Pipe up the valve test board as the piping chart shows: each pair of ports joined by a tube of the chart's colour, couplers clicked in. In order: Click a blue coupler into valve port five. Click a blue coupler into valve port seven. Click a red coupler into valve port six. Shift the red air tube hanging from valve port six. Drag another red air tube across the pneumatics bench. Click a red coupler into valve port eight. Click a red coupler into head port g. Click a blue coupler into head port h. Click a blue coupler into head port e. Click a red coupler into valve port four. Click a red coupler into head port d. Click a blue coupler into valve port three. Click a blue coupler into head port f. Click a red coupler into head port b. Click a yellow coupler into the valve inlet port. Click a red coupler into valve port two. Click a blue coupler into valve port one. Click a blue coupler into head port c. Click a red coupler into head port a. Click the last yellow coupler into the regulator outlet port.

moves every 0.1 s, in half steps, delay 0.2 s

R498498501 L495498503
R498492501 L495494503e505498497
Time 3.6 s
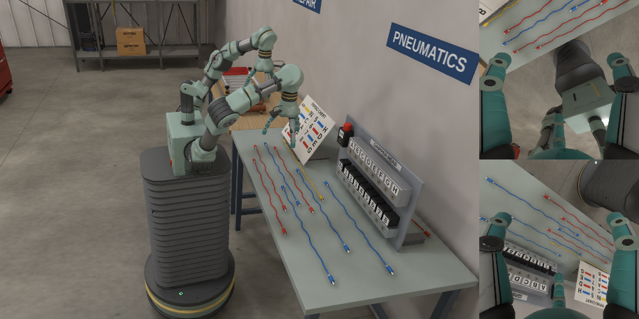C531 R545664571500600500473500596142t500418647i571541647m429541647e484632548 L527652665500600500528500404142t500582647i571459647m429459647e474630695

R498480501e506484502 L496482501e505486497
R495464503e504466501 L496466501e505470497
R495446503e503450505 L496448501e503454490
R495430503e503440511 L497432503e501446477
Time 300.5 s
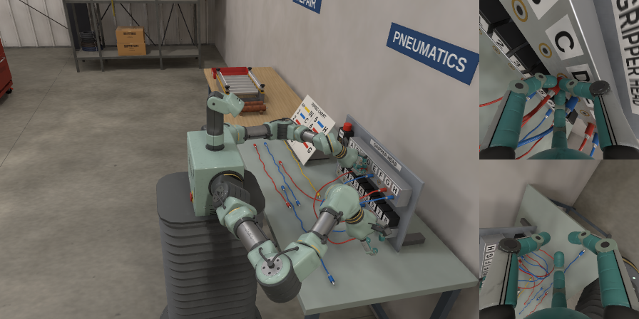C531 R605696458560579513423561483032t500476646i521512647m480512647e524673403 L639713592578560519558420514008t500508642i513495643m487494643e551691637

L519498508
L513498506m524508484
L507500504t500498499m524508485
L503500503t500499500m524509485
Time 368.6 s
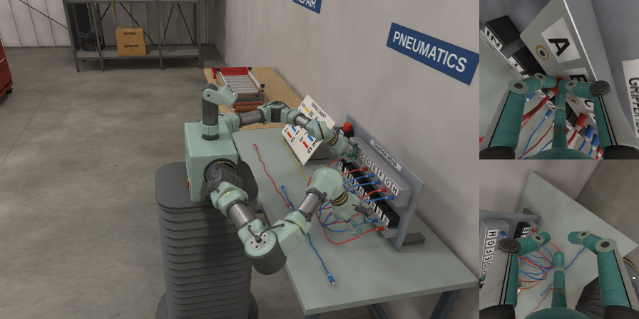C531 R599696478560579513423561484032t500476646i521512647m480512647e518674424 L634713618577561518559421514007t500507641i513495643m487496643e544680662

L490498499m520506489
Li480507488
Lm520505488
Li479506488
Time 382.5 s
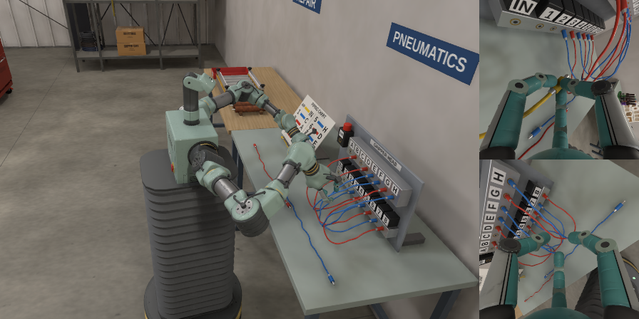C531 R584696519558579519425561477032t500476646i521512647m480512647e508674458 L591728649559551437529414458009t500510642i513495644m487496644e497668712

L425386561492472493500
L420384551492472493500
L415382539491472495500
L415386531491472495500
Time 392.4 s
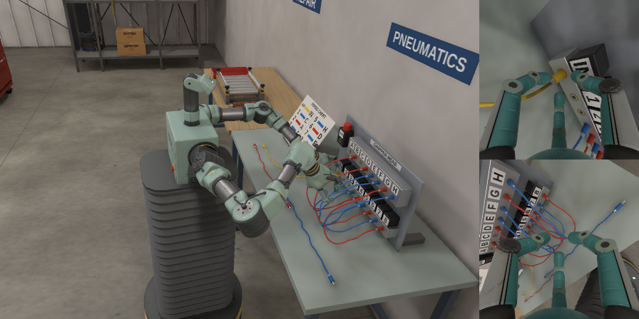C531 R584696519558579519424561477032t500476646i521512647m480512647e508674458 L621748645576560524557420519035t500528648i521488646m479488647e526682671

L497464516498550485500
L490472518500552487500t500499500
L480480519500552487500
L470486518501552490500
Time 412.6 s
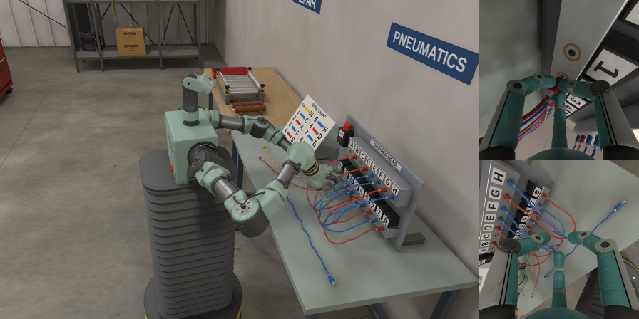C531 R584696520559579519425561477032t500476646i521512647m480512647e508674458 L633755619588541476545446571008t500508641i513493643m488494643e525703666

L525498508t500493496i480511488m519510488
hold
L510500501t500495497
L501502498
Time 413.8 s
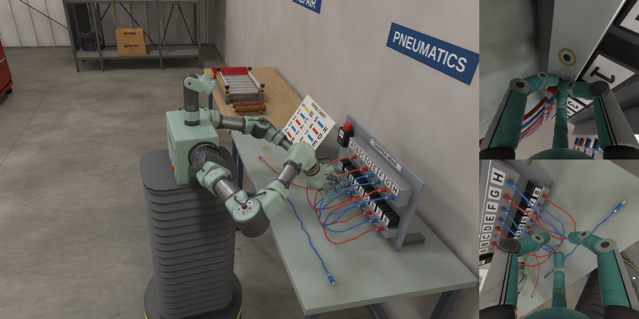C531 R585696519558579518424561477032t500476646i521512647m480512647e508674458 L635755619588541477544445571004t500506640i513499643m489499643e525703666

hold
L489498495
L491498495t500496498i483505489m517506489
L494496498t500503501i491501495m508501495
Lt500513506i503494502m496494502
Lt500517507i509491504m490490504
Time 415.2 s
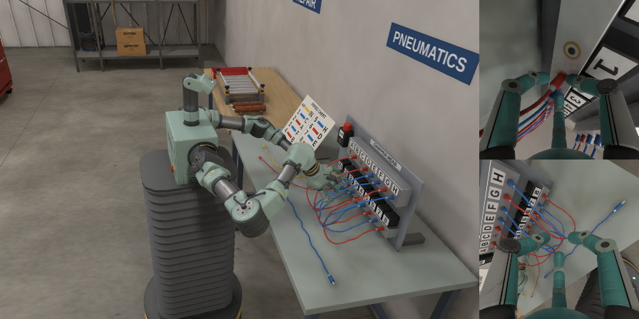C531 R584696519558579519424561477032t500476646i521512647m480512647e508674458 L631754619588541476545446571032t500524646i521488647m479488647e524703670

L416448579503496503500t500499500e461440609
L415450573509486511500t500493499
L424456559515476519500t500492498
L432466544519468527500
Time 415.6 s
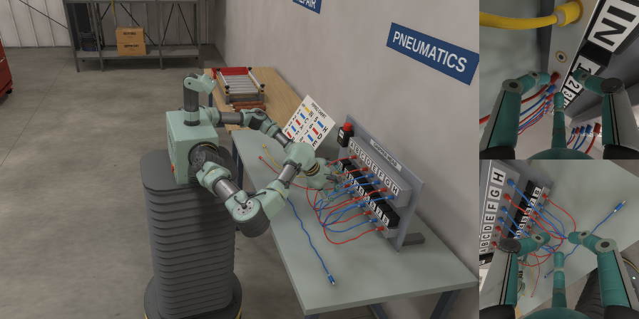C531 R584696520558579518425561477032t500476646i521512647m480512647e508674458 L620747631588543479543445571035t500529648i521488647m480488647e519695686

L439472536520464531500
L441476530519462533500
L441478528517462534500
L441480528517462534500
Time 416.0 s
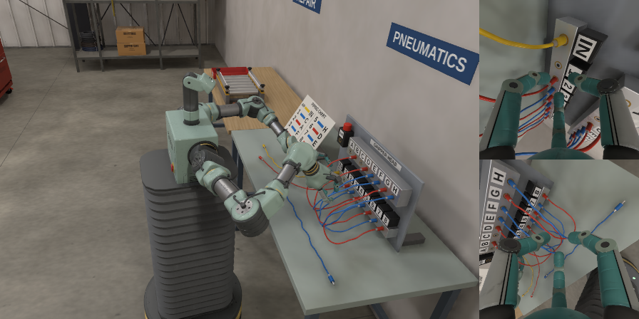C531 R584696519558579519424561477032t500476646i521512647m480512647e508674458 L610743637583556499539444573032t500524647i521488647m480488647e519681687

L441482524512462535500
L440484519510460534500
L439488515509458534500
L438492513507458531500
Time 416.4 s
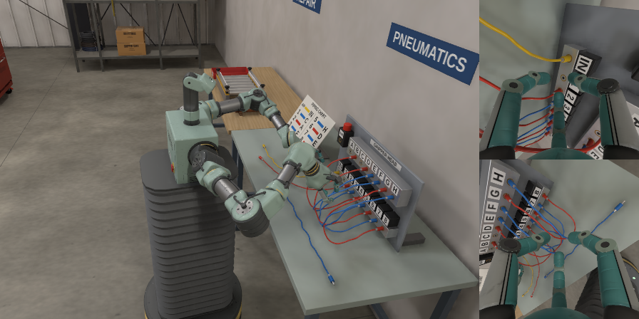C531 R584696520558579518424561477032t500476646i521512647m480512647e508674458 L602741642572568517534445576032t500524647i521488647m480488647e521670682

L434496511507456531500
L431500508506456529500
L429502506506454527500
L428506503508452523500
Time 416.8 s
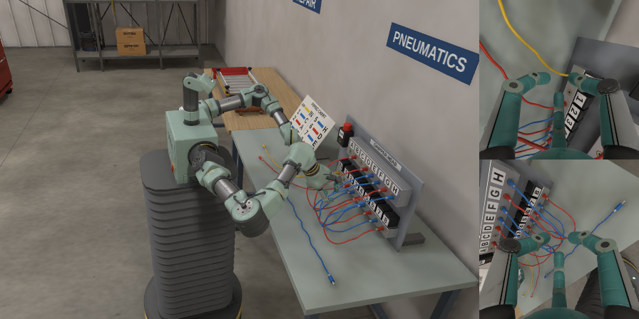C531 R584696519558579518424561477032t500476646i521512647m480512647e508674458 L593740644554577534525447581032t500524647i521488647m480488647e522662674

L427508501509452519500
L425510498512452516500
L425512498515452513500
L426514496519452514500e515510429
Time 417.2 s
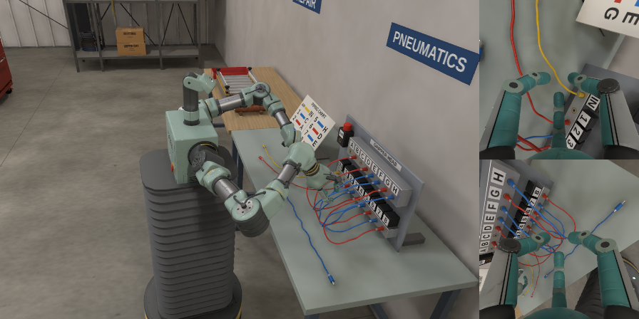C531 R584696519558579518425561477032t500476646i521512647m480512647e508674458 L581742645533581548511446584032t500524647i521488647m480488647e524658665

L426516496521452513500e516526440
L426518495523454515500e518544449
L426518496524456516500e518552453
L424520496523458520500e517556457
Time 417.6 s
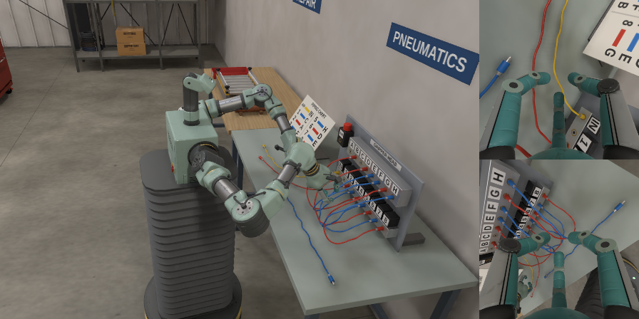C531 R584696519558579518424561477032t500476646i521512647m480512647e508674458 L569744645513578562494439579032t500524647i521488647m480488647e526660655

L424518496523460520500e514552460
L426518496519464520500e512548466
L430518496516470517500e509544476
L440514497511478512500e505532491
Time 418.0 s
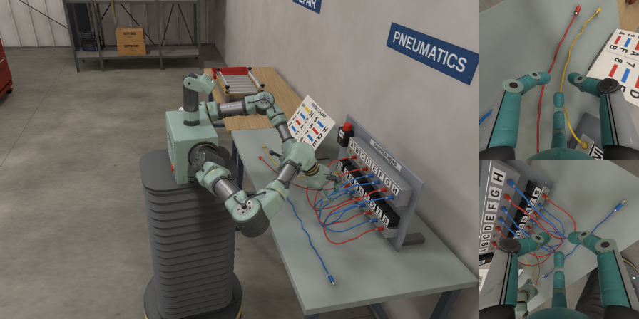C531 R584696519558579518424561477032t500476646i521512647m480512647e508674458 L557747644491569571484428568032t500524647i521488647m480488647e528667649

L451512498
L469504499503494503500
L483502501
hold
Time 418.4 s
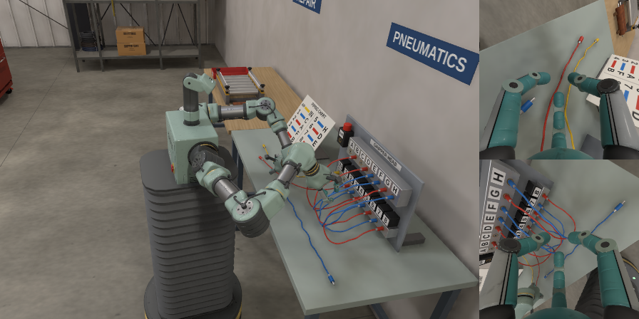C531 R584696519558579518424561477032t500476646i521512647m480512647e508674458 L548750643478564574481423561032t500524647i521488647m480488647e529671648

hold
hold
hold
hold
B501498499
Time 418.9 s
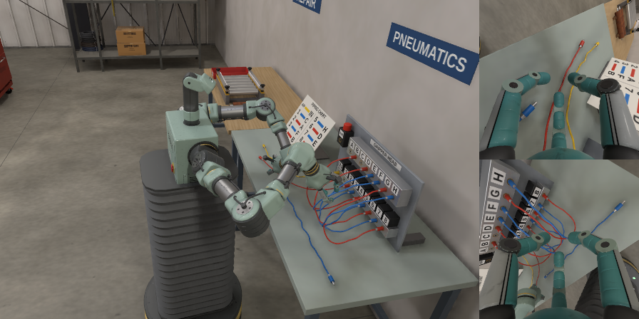C531 R584696519558579518424561477032t500476646i521512647m480512647e508674458 L547750643477564574481423561032t500524647i521488647m480488647e529671648

B506488493
B513475486
B519464480
B520462479
B517469483
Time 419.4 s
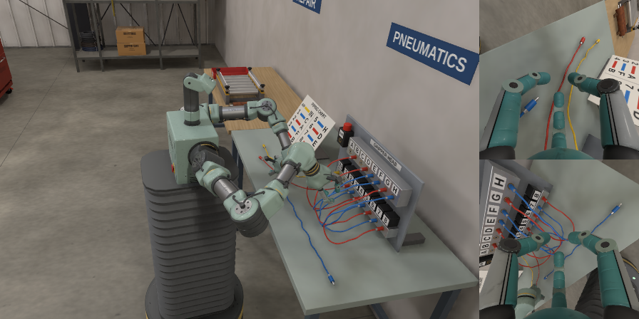C531 R586695513559579516424562478032t500476646i521512647m480512647e510674449 L552750637479564574482423562032t500524647i521488647m480488647e537671638

B509483490
hold
hold
hold
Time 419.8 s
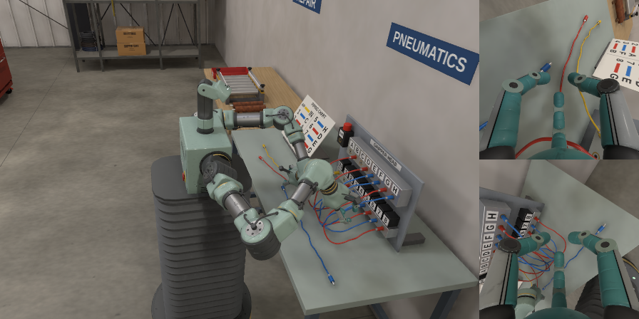C531 R595698494559579515422561483032t500476646i521512647m480512647e512673440 L565751620482563576486422561032t500524647i521488647m480488647e546670630

hold
hold
hold
hold
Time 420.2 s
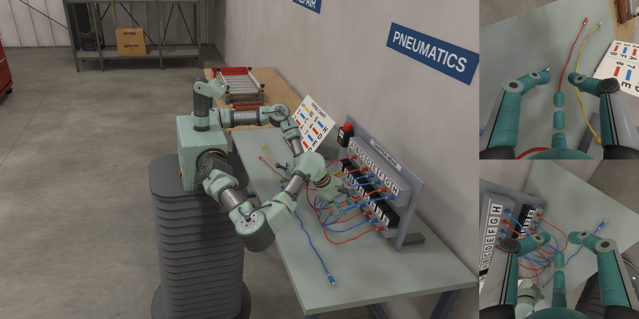C531 R591695498560579514423562481032t500476646i521512647m480512647e512674440 L562750624482564575485423562032t500524647i521488647m480488647e545671629

hold
hold
hold
hold
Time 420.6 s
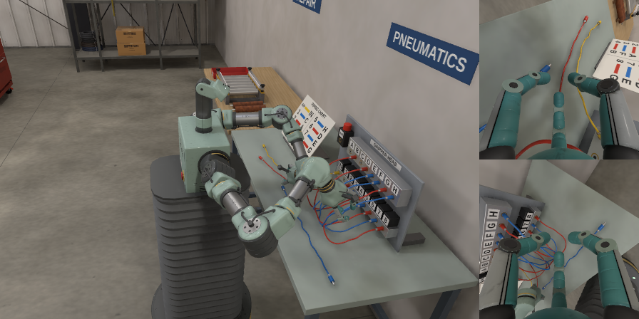C531 R592696496559579515423561482032t500476646i521512647m480512647e512673440 L563750623482563575485423562032t500524647i521488647m480488647e545671629

hold
hold
L498514499
L496532501500502500500
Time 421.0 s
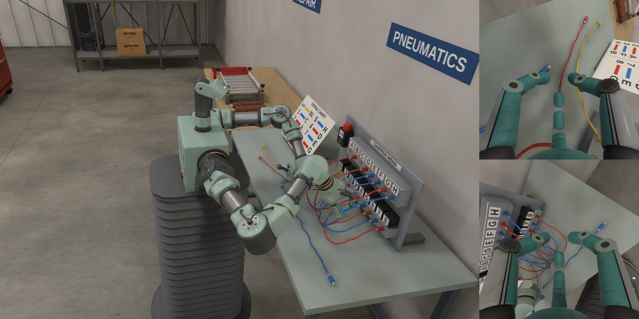C531 R592696497559579515423561482032t500476646i521512647m480512647e512674440 L563750623482563575485423562032t500524647i521488647m480488647e545671629

L493552508500506500500
L493562515500510500500e506568514
L493556517e503566524
L493544515e504556522
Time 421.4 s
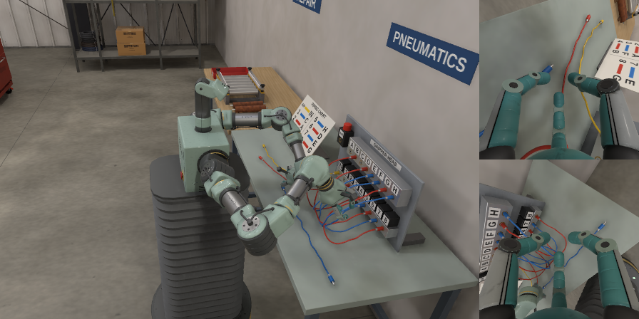C531 R592696497560579515423561482032t500476646i521512647m480512647e512673440 L563755623483563575486423562032t500524647i521488647m480488647e546677629

L495528509e501536511
Le501520504
hold
hold
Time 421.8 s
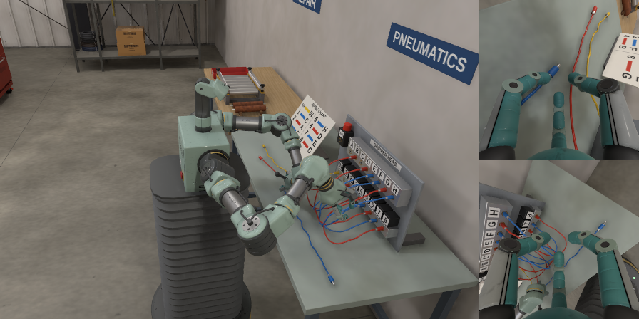C531 R592696497559579515423561482032t500476646i521512647m480512647e512674440 L562763625485563576488423562032t500524647i521488647m480488647e546683632

hold
hold
R497496503
hold
L499498504
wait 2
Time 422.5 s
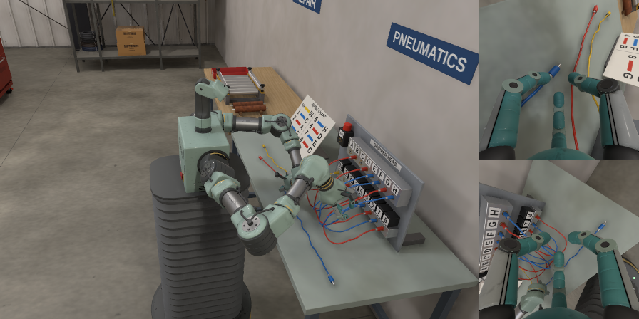C531 R592696497560579515423561482032t500476646i521512647m480512647e512674440 L563763625485563576488423562032t500524647i521488647m480488647e546684632

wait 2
L495506517
L492516533500498500500
L488528547500496500500
L486536552500494500500
L489538543
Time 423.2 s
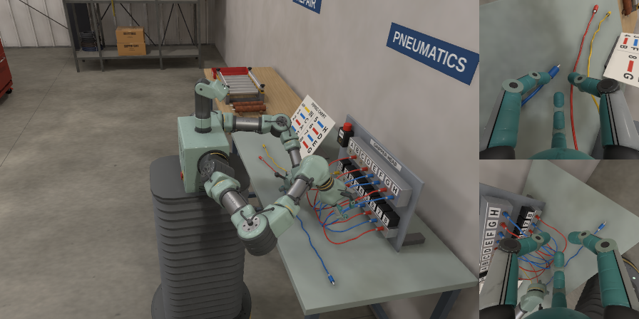C531 R592696497560579515423561482032t500476646i521512647m480512647e512674440 L562765629485563576488423562032t500524647i521488647m480488647e546685636

L491536531t500499499i499501499m501501499
L495528515t500496499i494503498m506504498
L496520507t500497500i497502500m503502500
L497514503t500498499i497501499m503502499
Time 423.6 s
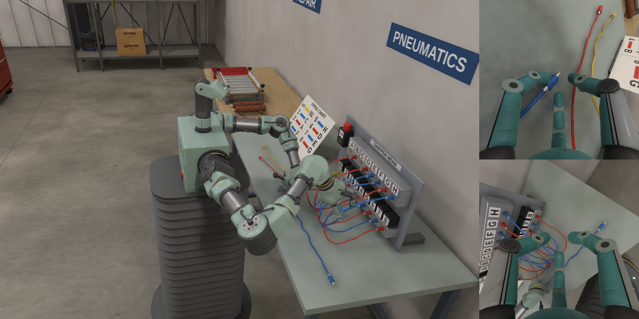C531 R592696497560579515423561482032t500476646i521512647m480512647e512674440 L561770634483563575486423562030t500523646i520489646m480488646e546690640

L498510501t500493497i491505496m509505496
L498508501t500499500i498501500m502501500
Lt500495499i493504497m507504497
L498500501t500492496i487507493m513507493
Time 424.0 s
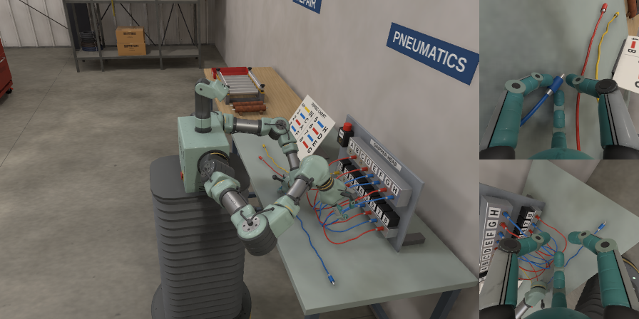C531 R592696497560579515423561482032t500476646i521512647m480512647e512674440 L561773635483563576486423562017t500517644i515492645m486493645e546692640

Lt500492497i488506494m512506494
Lt500494497i487505493m513505493
L498496501t500496498i485505492m514504492
L498488501
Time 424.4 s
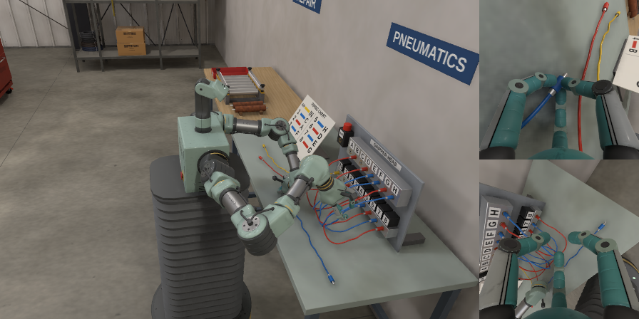C531 R592696497560579515423561482032t500476646i521512647m480512647e512674440 L561774635483563576486423562010t500511642i514496644m487496644e546692640

L498478501
L498466501i485504492e500480506
L498456501
L498450501
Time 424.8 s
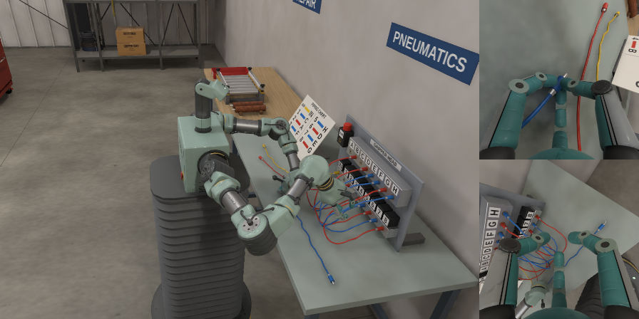C531 R592696497560579515423561482032t500476646i521512647m480512647e512674440 L561772635483563576486423562009t500510642i513496644m487496644e546690640

L498450501m514504493
L498462501
hold
Lm515503492
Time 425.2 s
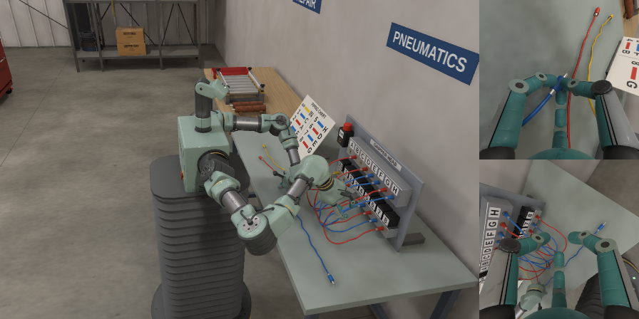C531 R592696497560579515423561482032t500476646i521512647m480512647e512674440 L561765635483563575486423562009t500510642i513496644m487496644e546684641

hold
hold
L496474505t500497499
L493452515499500498500
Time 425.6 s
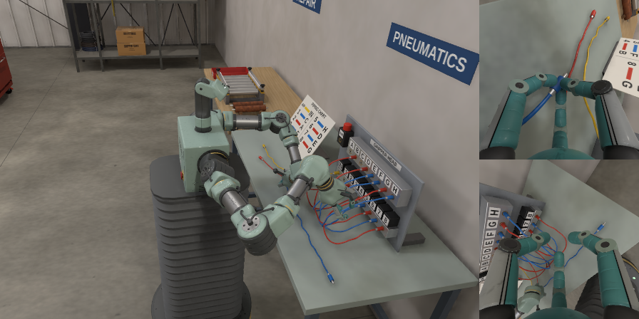C531 R592696497560579515423561482032t500476646i521512647m480512647e512674440 L561763635483563576486423562009t500510642i513496644m487496644e546683641

L487438548490508491500
L480438586482516482500e466440634
L476442614476524476500e446454678
L478446623475528474500i484503492
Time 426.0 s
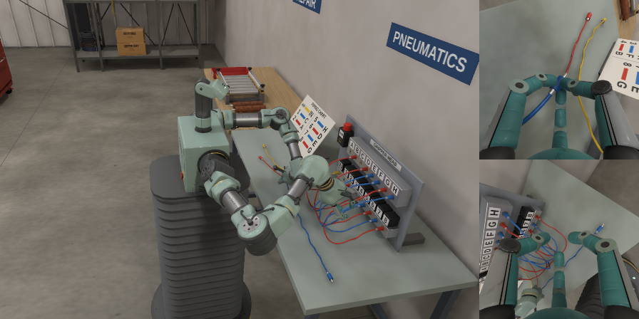C531 R592696497559579515423561482032t500476646i521512647m480512647e512674440 L560757638486565575486424564009t500510642i513496644m487496644e544675650

L483446620475532472500
L493446613477534472500
L515446596480538475500
L538452576482540476500
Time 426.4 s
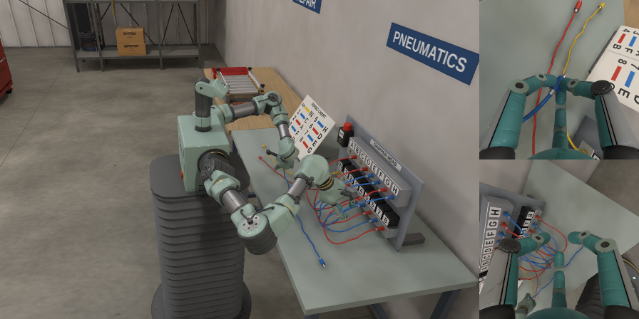C531 R592696497560579515423561482032t500476646i521512647m480512647e512673440 L558748659510576564488437577009t500510642i513495644m487496644e531671680

L565474541486542477500e428560587
L584498505490542478500e460582551
Re507500504 L593516476492544479500e487586517
L594522459494544479500
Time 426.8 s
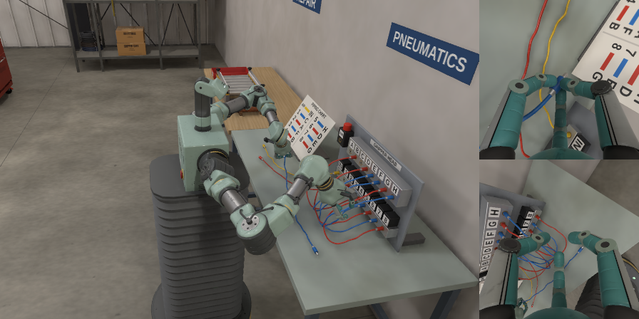C531 R592696497560579515423561482032t500476646i521512647m480512647e512674440 L565743667530579553497445584009t500510642i513495644m487496644e518677697

L590520452494546477500m516502493
L583518446496546478500
L577514444498546479500m516502492
L572512442499548481500t500498499
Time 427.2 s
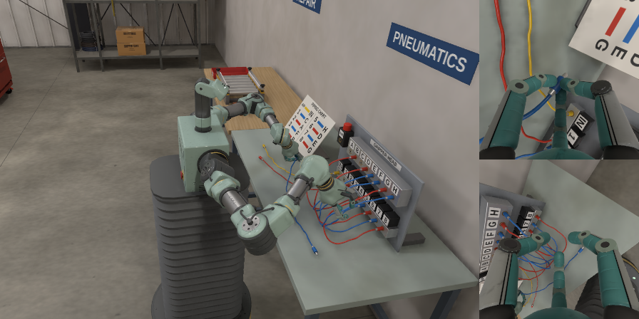C531 R592696497559579515423561482032t500476646i521512647m480512647e512674440 L581746661549577541511448585009t500510642i513495644m487496644e518688697

L567510443501548482500
L563510442503548482500
L557508442505548483500
L553508443507548483500
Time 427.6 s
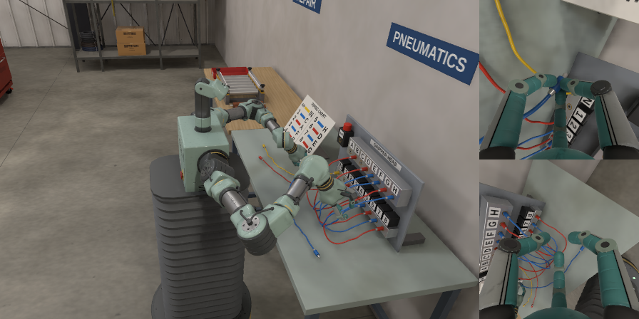C531 R592696497560579515423561482032t500476646i521512647m480512647e512674440 L593748652565571527526446580009t500510642i513495644m487496644e519695696

L548508445509548484500i483503491
L543508448511546484500
L539508453512546483500
L539508455513546485500
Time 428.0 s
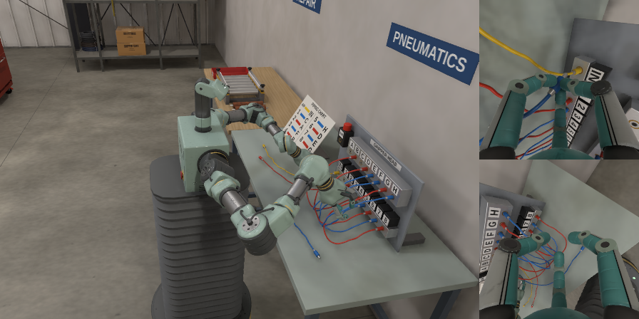C531 R592696497560579515423561482032t500476646i521512647m480512647e512674440 L603750642577563510542438567009t500510642i513495644m487495644e519698694

L542514458513542485500
L549516461512536487500
L565520465507524492500
L578518471504514495500
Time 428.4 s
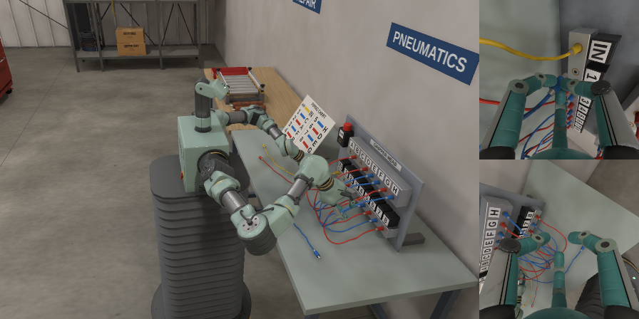C531 R592696497560579515423561482032t500476646i521512647m480512647e512674440 L609751635582557497550431553009t500510642i513495644m487495644e521700692

L573514478
L557508486
L533502493
hold
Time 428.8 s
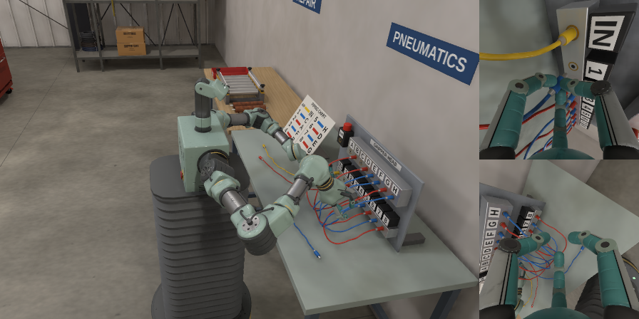C531 R592696497559579515423561482032t500476646i521512647m480512647e512674440 L622755630583555491552429547009t500510642i513495644m487495644e527701685

hold
hold
Li483502491
hold
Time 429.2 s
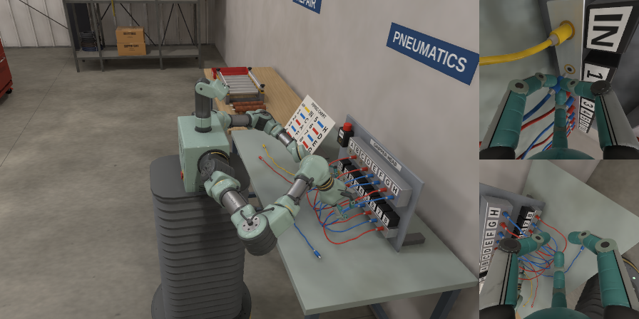C531 R592696497560579515423561482032t500476646i521512647m480512647e512674440 L624755630583555491552429547009t500510642i513495644m487495644e528701683

Lt500499499
Lm517502491
hold
hold
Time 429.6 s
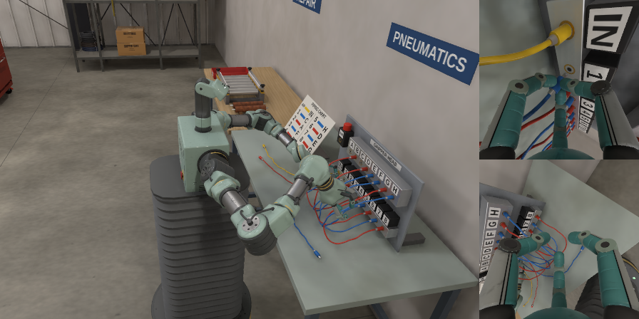C531 R592696497560579515423561482032t500476646i521512647m480512647e512674440 L624755630583555491552429547009t500510642i513495644m487495644e528702683

hold
Lt500499500
Li482503491
hold
hold
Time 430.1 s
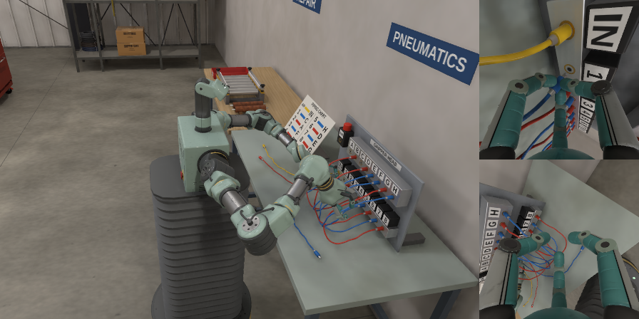C531 R592696497560579515423561482032t500476646i521512647m480512647e512674440 L624755630583555491552429547009t500510642i513495644m487495644e528702683

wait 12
Li482503490
hold
hold
hold
hold
hold
hold
hold
